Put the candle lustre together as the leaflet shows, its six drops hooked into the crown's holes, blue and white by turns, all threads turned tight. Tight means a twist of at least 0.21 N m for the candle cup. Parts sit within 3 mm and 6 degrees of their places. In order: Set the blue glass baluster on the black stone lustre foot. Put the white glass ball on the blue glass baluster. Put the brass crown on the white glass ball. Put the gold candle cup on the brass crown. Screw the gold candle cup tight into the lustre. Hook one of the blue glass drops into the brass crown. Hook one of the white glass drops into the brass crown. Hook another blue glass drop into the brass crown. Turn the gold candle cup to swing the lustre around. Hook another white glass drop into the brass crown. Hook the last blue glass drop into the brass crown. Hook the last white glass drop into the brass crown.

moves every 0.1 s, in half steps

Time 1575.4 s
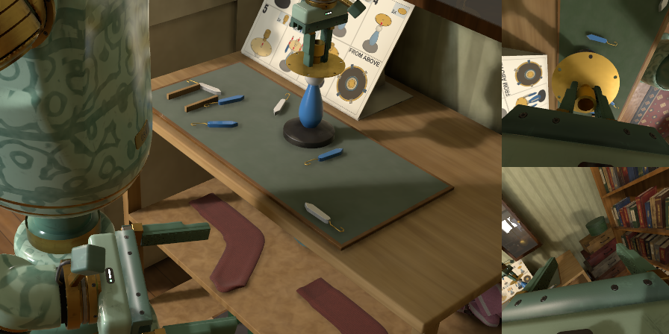C535 R498645409595507531529525408110e376633409 L537689621500600499420500440029e491582642

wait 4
L500502500
hold
hold
L500502500500500500515
hold
L498500500
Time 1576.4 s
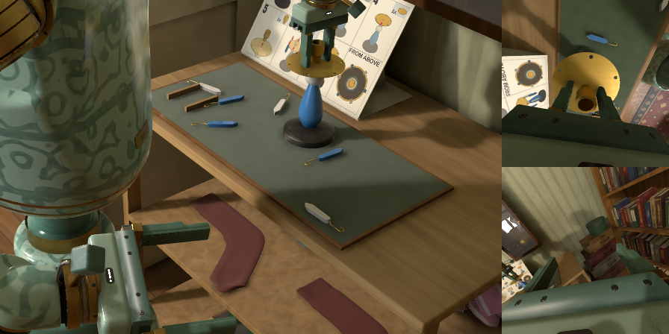C535 R498645409595507531529525408110e376632409 L537689621500600500420500440044e492582642

hold
hold
L500500500498500500460
L500500500498500500460
L500500500500500500460
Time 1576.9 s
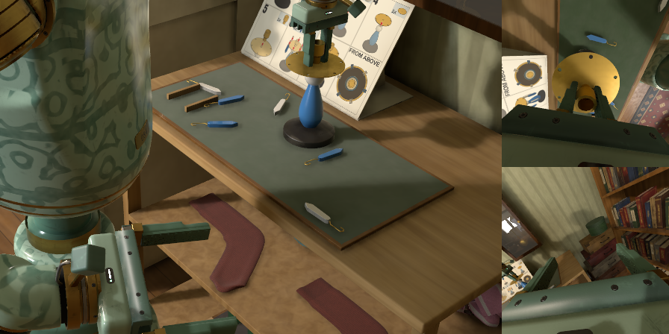C535 R498645409595507531529525408110e376632409 L537689621500600499420499440029e491582642

L500500500500500500490
L500500500500500500490
L500500500500500500490
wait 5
L500502500
hold
hold
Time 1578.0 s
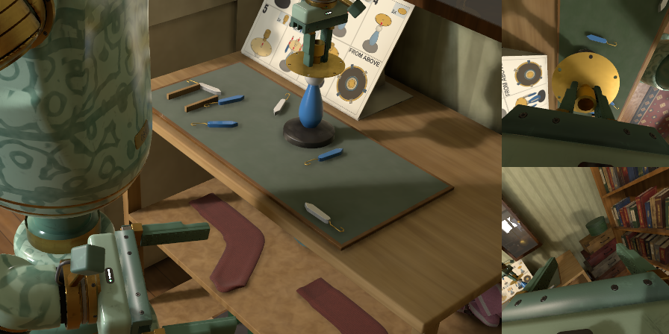C535 R498645409595507531529525408110e376632409 L537689621500600499420499440029e491582642

L500502500500500500515
hold
hold
L498500502
